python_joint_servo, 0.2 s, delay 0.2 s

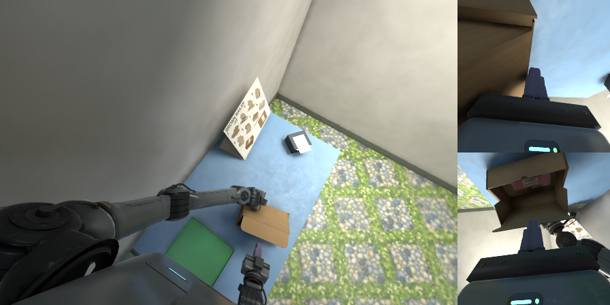R joints -34 33 -61 112 55 -21 11, 178 -134 1046, 70 8 -71, -11 99 0, 0. L joints 19 -2 -62 44 -15 -32 -11, 388 -81 882, 22 -31 -92, 97 11 20, 0. Torso joints 770. Base. Camera 209 28 1877, 32 18 -93, 49 -87 0
right.servo_j([-0.588, 0.574, -1.059, 1.956, 0.957, -0.362, 0.199])
right.gripper.move(0.000)
left.servo_j([0.340, -0.040, -1.080, 0.771, -0.256, -0.553, -0.195])
left.gripper.move(0.000)
torso.move(0.770)
base.move(0.000, 0.000, 0.000)

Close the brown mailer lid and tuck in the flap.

right.servo_j([-0.553, 0.585, -1.044, 1.953, 0.908, -0.392, 0.213])
left.servo_j([0.327, -0.028, -1.079, 0.790, -0.239, -0.549, -0.188])
